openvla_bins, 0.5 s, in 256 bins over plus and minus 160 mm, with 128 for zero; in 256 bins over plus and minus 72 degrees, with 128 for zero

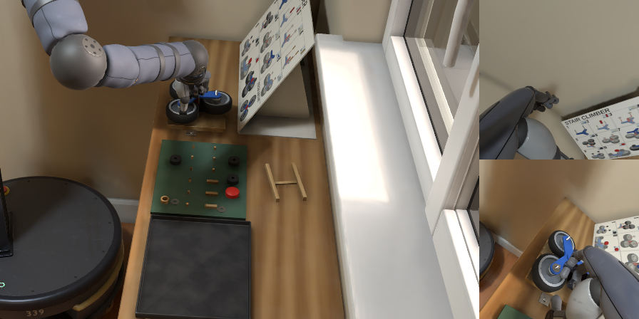R -129 -124 1694, -8 78 62, 2 -63 78, 16, tips 17 25 107, 17 69 108, 7 44 74, -10 40 66, -22 39 59. L 62 -645 1608, -8 78 63, -97 9 -24, 96, tips 15 12 123, 21 -106 124, 4 -106 125, -13 -107 122, -28 -104 102. Camera 1815, 8 -78 -63

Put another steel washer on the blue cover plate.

127 194 70 128 128 128 44 128 128 128 128 128 128 128 128 128 128 128 128 128 128 128 128 128 128 128 128 128 255 128 128 128 128 128 128 128 128 128 128 128 128 128 128 128
